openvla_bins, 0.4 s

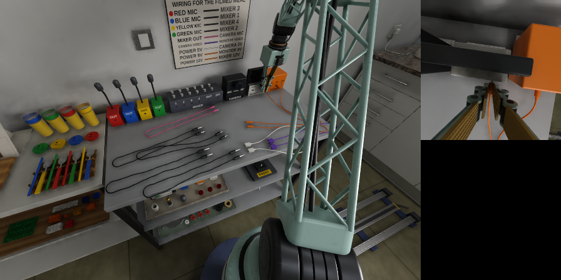R 334 -323 1040, -2 64 77, 93 -26 25, 11. Base. Head -22 47. Camera 607, 0 -68 -74

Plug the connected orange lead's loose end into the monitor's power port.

124 121 135 128 128 128 0 128 128 128 128 128
